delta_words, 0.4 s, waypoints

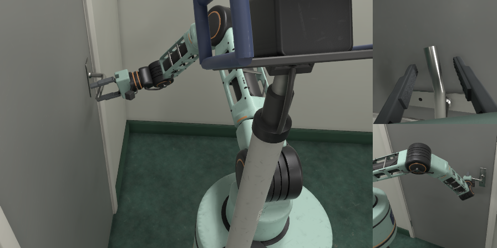R -262 983 1066, -95 22 -21, -21 -97 -9, 54. Camera 1998, 3 72 69, 100 -5 0

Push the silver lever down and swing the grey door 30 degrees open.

R left 6 down 1 near 2 tipaway 0 close 40
